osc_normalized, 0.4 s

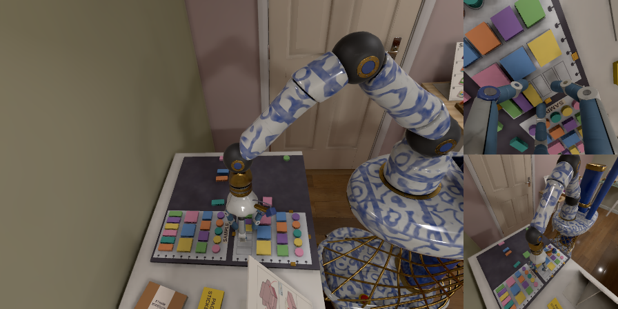R 548 158 33, 0 19 -98, 86 49 10, 44, tips 0 -32 147, 23 14 145, -26 16 147. Base. Camera 473 565 715, 14 -72 -68, -99 -9 -11

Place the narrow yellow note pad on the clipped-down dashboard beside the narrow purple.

[0.001, 0.001, -0.031, 0.000, 0.000, 0.000, 0.37, 0.000, -0.016, 0.004, 0.002, 0.006, -0.002, -0.022, 0.021, 0.004, 0.000, 0.000, 0.000]
